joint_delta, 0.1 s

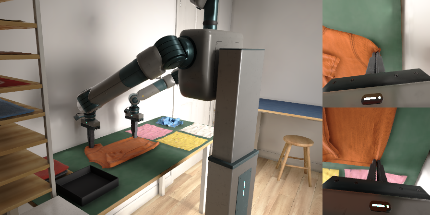R joints 69 10 -106 64 -102 63 -37, 649 -44 794, 0 0 -100, 99 11 0, 4. L joints 54 27 -71 62 61 -76 -51, 691 259 795, 1 -1 -100, 99 11 1, 2. Torso joints 857. Base. Camera -622 980 1396, 68 -69 -24, -71 -71 2

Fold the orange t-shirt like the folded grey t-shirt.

R499503498508497499506499 L497503500509499499505502 B500500500
